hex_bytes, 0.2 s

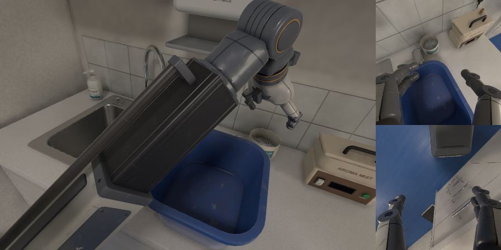R 221 511 -88, 0 100 0, -37 0 93, 126, tips 0 -75 146, 12 74 147, -12 74 147. L 226 230 399, 45 79 42, 61 7 -79, 84, tips 0 54 146, 12 -47 147, -12 -47 147. Camera 1471, 5 59 81, 100 -9 0

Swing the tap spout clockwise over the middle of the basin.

8008008008008008000008008008008008008008008008007425C182A90F8C46FE76E8007C8800800850800800850800
